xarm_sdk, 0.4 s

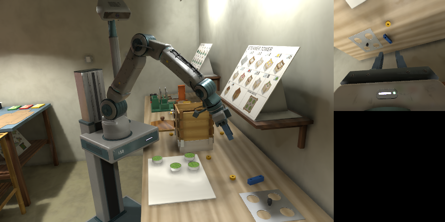R 658 151 217, 39 23 -89, -51 86 0, 34. Base. Camera 1078 -683 615, -65 70 -29, 74 67 -6
arm.set_servo_cartesian([658.1, 151.2, 217.1, 179.7, 26.8, -149.7])
arm.set_gripper_position(261)
base.move(0.0, 0.0, 0.0)

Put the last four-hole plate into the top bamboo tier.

arm.set_servo_cartesian([735.9, 94.3, 168.2, 179.5, 32.0, -152.8])
base.move(0.0, 0.1, 0.0)
